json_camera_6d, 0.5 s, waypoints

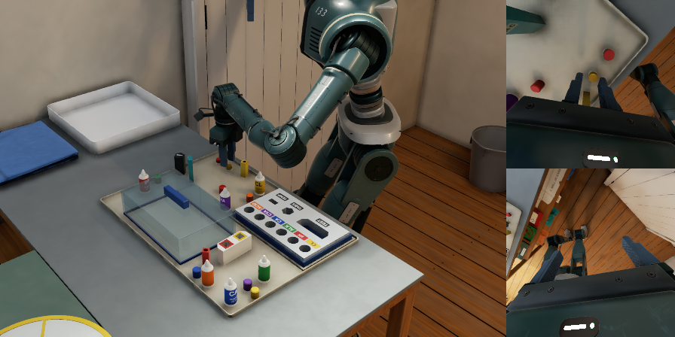R -10 -516 2038, 0 85 53, -3 -53 85, 110. L -75 -26 1827, 0 85 53, 52 -45 72, 30. Base. Camera 985, 0 -85 -53
{"right": {"position": [-0.010, -0.516, 2.038], "rotation": [-1.000, 0.011, -0.025, -0.027, -0.526, 0.850], "gripper": 0.110}, "left": {"position": [-0.075, -0.026, 1.827], "rotation": [-0.854, -0.272, 0.444, 0.521, -0.451, 0.725], "gripper": 0.030}, "base": [0.000, 0.000, 0.000]}

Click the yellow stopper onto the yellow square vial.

{"right": {"position": [-0.010, -0.516, 2.038], "rotation": [-1.000, 0.011, -0.025, -0.027, -0.526, 0.850], "gripper": 0.110}, "left": {"position": [-0.071, -0.016, 1.838], "rotation": [-0.849, -0.282, 0.447, 0.529, -0.445, 0.723], "gripper": 0.030}, "base": [0.000, 0.000, 0.000]}
